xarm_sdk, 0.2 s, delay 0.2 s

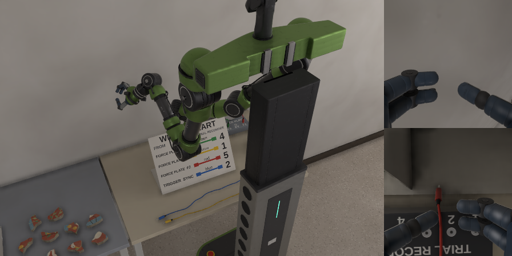R 470 58 86, -28 6 -96, 1 100 6, 22, tips 0 -20 129, 12 19 130, -12 19 131. L 622 389 432, 83 43 -35, -55 55 -63, 22, tips 0 20 129, 12 -19 131, -12 -19 130. Base. Camera -890 757 1487, 68 -35 -65, -48 -88 -3
right.set_servo_cartesian([469.8, 57.7, 85.9, 176.4, -16.3, -179.8])
right.set_gripper_position(146)
right.move_thumb(0.0, -19.8, 129.1)
right.move_index(11.5, 18.6, 130.5)
right.move_middle(-11.5, 19.3, 130.7)
left.set_servo_cartesian([622.0, 388.9, 431.9, -119.0, 43.6, -83.8])
left.set_gripper_position(152)
left.move_thumb(0.0, 20.2, 129.4)
left.move_index(11.5, -19.5, 130.6)
left.move_middle(-11.5, -19.4, 130.3)
base.move(0.0, 0.0, 0.0)

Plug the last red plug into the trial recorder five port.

right.set_servo_cartesian([455.3, 42.4, 60.8, 177.2, -16.4, -180.0])
right.set_gripper_position(95)
right.move_thumb(0.0, -15.3, 126.9)
right.move_index(11.5, 14.2, 129.4)
right.move_middle(-11.5, 14.8, 129.5)
left.set_servo_cartesian([622.0, 389.1, 431.8, -119.1, 43.6, -83.8])
left.set_gripper_position(151)
left.move_thumb(0.0, 21.0, 129.6)
left.move_index(11.5, -19.5, 130.7)
left.move_middle(-11.5, -20.1, 130.2)
base.move(0.1, 0.0, 0.0)
